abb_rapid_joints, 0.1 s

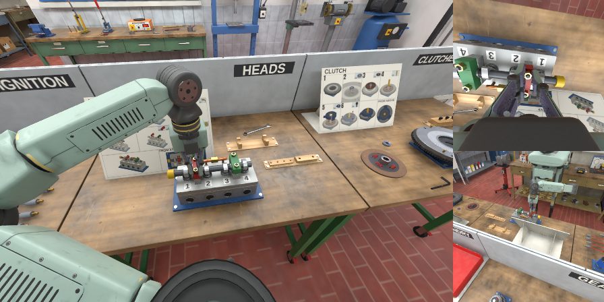R joints -69 104 68 125 65 99 -67, 580 19 155, 0 0 -100, -11 99 0, 11. Torso joints 611. Base. Head -10 44. Camera 237 -14 544, 71 -12 -69, -17 -98 0
MoveAbsJ [-69.1,104.1,68.0,125.0,65.4,99.1,-67.2], vmax, fine, tool0;
g_MoveTo 11.3;
Set_torso [610.5];
Set_base [0.0,0.0,0.0];
Set_head [-10.0,44.0];

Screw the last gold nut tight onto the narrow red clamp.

MoveAbsJ [-68.4,103.5,67.8,124.7,65.9,99.8,-36.6], vmax, fine, tool0;
g_MoveTo 0.0;
Set_base [0.1,0.0,0.0];
Set_head [-9.9,44.0];
